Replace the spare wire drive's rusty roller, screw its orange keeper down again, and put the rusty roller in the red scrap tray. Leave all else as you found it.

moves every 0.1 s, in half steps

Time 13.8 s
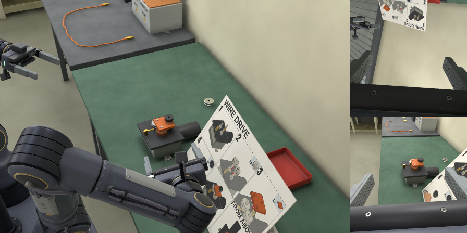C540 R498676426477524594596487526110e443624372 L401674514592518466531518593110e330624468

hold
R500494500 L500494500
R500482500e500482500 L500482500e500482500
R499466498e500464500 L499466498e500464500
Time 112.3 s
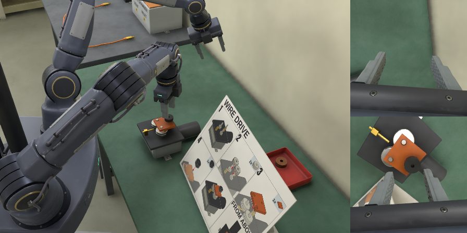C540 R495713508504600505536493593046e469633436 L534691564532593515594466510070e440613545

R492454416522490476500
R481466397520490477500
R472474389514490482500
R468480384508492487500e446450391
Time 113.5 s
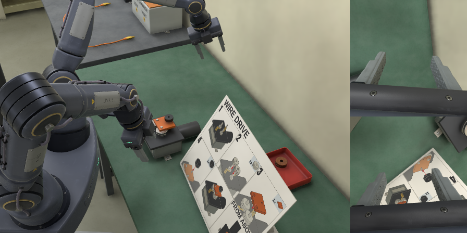C540 R482704456525595518524476594070e439606386 L534691564532593515594466510070e440613545

hold
hold
R496498498
hold
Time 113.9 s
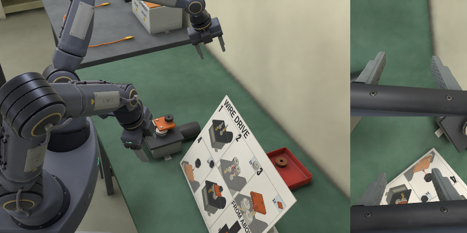C540 R482704456525595518524476594070e438606386 L534691564532593515594466510070e440613545

hold
R499500498
hold
hold
hold
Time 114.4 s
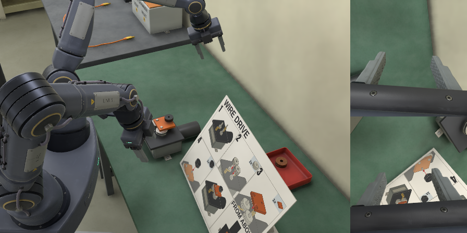C540 R482704456525595518524476594070e438606386 L534691564532593515594466510070e440613545

hold
hold
hold
hold
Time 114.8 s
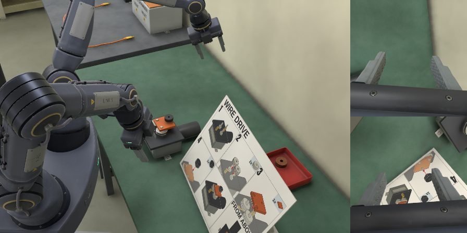C540 R482704456525595518524476594070e438606386 L534691564532593515594466510070e440613545

hold
hold
hold
hold
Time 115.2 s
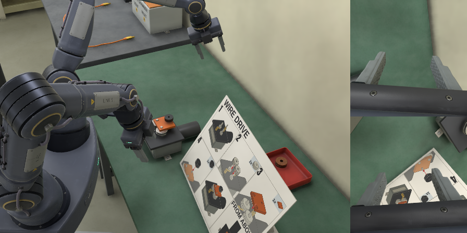C540 R482704456525595518524476594070e438606386 L534691564532593515594466510070e440613545

done
